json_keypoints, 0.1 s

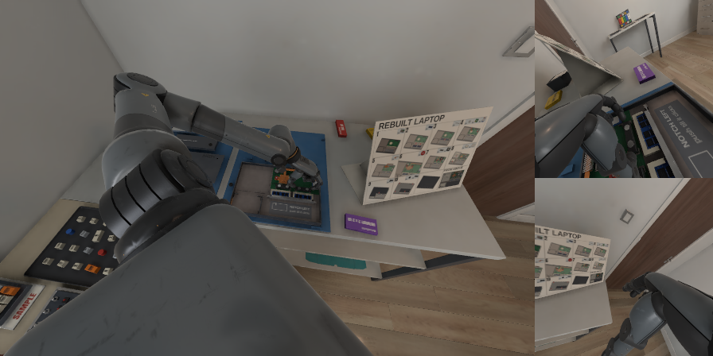R 582 -242 373, 0 0 -100, 100 0 0, 96, tips 17 -13 122, 29 106 123, 6 107 125, -18 107 121. L 445 230 36, -13 -11 -99, -73 68 2, 37, tips 17 -10 114, 27 -82 115, 6 -44 74, -13 -40 66. Base. Head 48 55. Camera 99 53 605, 39 43 -82, 74 -68 0
{"right": {"points": [581.9, -241.6, 493.1, 523.8, -241.6, 373.2, 639.8, -241.5, 373.1], "thumb": [16.8, -12.7, 121.9], "index": [29.1, 106.0, 123.5], "middle": [5.6, 107.0, 124.6], "ring": [-18.0, 106.8, 121.1]}, "left": {"points": [461.1, 242.4, 153.9, 424.7, 249.0, 36.3, 466.1, 210.5, 35.0], "thumb": [16.8, -10.0, 114.0], "index": [27.0, -82.2, 115.4], "middle": [5.6, -43.9, 74.4], "ring": [-13.1, -40.4, 66.4]}, "base": [0.0, 0.0, 0.000], "head": [0.829, 0.954]}

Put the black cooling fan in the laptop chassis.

{"left": {"points": [460.8, 243.5, 158.8, 424.3, 250.2, 41.2, 465.9, 211.4, 39.8], "thumb": [16.9, -10.4, 114.1], "index": [26.8, -81.8, 115.8], "middle": [5.6, -43.7, 74.8], "ring": [-13.3, -40.5, 66.4]}, "head": [0.828, 0.954]}
